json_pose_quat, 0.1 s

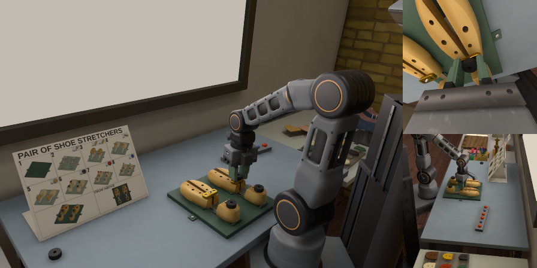R 213 -215 76, 0 0 -100, -87 -48 0, 28. Base. Camera 306 690 600, 3 -92 -40, -100 -6 5
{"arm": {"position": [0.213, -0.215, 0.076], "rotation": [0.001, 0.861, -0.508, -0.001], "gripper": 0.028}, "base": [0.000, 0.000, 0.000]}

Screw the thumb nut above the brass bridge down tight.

{"arm": {"rotation": [0.001, 0.704, -0.710, -0.001], "gripper": 0.018}}
